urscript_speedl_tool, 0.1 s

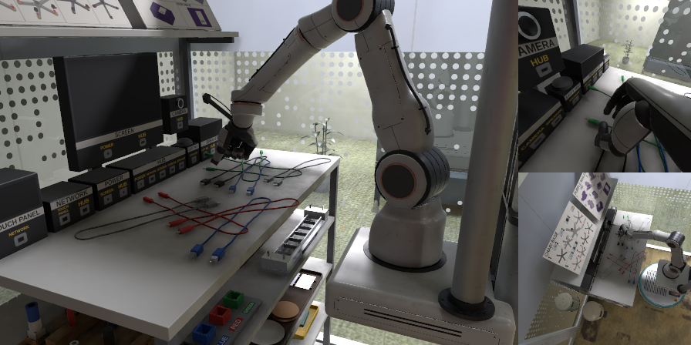R -137 382 1333, -48 87 14, 29 1 96, 8, tips 24 46 154, 25 88 157, 9 62 105, -14 57 93, -30 56 85. Base. Camera 415, 0 30 95, 100 1 0

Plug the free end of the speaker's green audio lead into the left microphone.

speedl(in_tool([0.010, 0.004, 0.017, 0.00, 0.00, 0.00]), a=5)
rq_move(242)
set_thumb([0.000, 0.000, 0.000])
set_index([0.000, 0.000, 0.000])
set_middle([0.000, 0.000, 0.000])
set_ring([0.000, 0.000, 0.000])
set_little([0.000, 0.000, 0.000])
set_base([0.000, 0.000, 0.00])
